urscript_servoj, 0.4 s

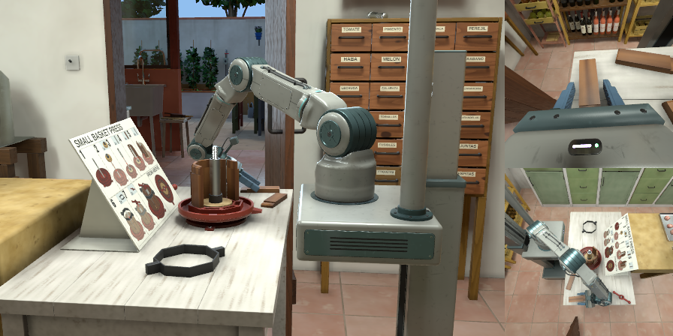R joints 43 65 0 75 -37 85 -27, 326 -432 21, -82 -6 -57, -7 100 -1, 54. Torso joints 517. Base. Camera 139 1315 456, 11 -97 -21, -99 -11 0
servoj([0.7505, 1.1347, 0.0016, 1.3148, -0.6540, 1.4880, -0.4768])
rq_move(131)
set_torso([0.517])
set_base([0.000, 0.000, 0.0000])

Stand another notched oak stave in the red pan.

servoj([0.7469, 1.1344, -0.0017, 1.3160, -0.6561, 1.4889, -0.4703])
rq_move(193)
set_base([0.000, 0.000, -0.0001])
